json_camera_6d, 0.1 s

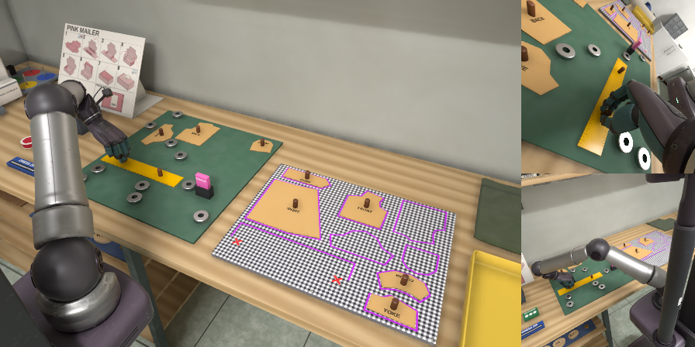R -447 -53 1244, 1 79 62, 88 28 -37, 6, tips 15 34 124, 24 54 125, 6 56 125, -10 40 64, -21 39 59. Base. Camera 746, -1 -79 -61
{"arm": {"position": [-0.447, -0.053, 1.244], "rotation": [0.466, -0.551, 0.692, 0.885, 0.278, -0.374], "gripper": 0.006, "thumb": [0.015, 0.034, 0.124], "index": [0.024, 0.054, 0.125], "middle": [0.006, 0.056, 0.125], "ring": [-0.010, 0.040, 0.064], "little": [-0.021, 0.039, 0.059]}, "base": [0.000, 0.000, 0.000]}

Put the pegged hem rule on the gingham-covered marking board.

{"arm": {"position": [-0.447, -0.055, 1.242], "rotation": [0.474, -0.545, 0.692, 0.880, 0.262, -0.397], "gripper": 0.000, "thumb": [0.017, 0.051, 0.118], "index": [0.022, 0.047, 0.122], "middle": [0.006, 0.049, 0.121], "ring": [-0.010, 0.040, 0.061], "little": [-0.020, 0.039, 0.056]}, "base": [0.000, 0.000, 0.000]}
